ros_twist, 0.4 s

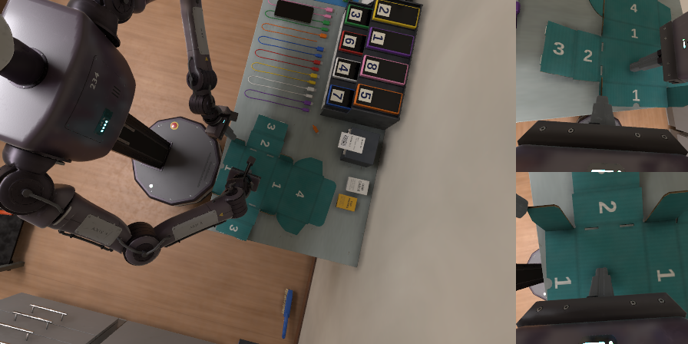R 465 11 17, 1 38 -93, 100 -1 0, 0. L 366 114 72, 46 -16 -87, -6 -99 15, 0. Base. Camera 551 -105 1246, -4 11 -99, 94 33 -1

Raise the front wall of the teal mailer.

right_twist: {linear: {x: 0.000, y: 0.000, z: 0.000}, angular: {x: 0.00, y: 0.00, z: 0.00}}
right_gripper: {position: 0.000}
left_twist: {linear: {x: 0.050, y: -0.013, z: 0.018}, angular: {x: 0.00, y: 0.00, z: 0.00}}
left_gripper: {position: 0.000}
cmd_vel: {linear: {x: 0.000, y: 0.000}, angular: {z: 0.000}}
